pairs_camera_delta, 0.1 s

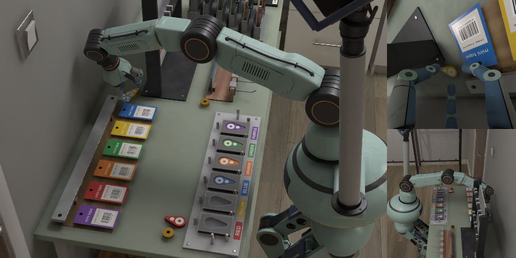R -214 -135 1977, 27 45 85, -88 48 3, 48, tips 0 -33 147, 28 16 147, -28 16 147. Base. Camera 2121, 0 -73 -68

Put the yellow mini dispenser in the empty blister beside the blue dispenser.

position x=-3 y=+1 z=-1 rotation rx=-6.1 ry=-10.2 rz=-19.8 grip=+1 thumb thumb_x=+0 thumb_y=+0 thumb_z=+1 index index_x=+1 index_y=+0 index_z=+0 middle middle_x=-1 middle_y=+0 middle_z=+0 | base forward=+0 left=+0 turn_left=+0.0
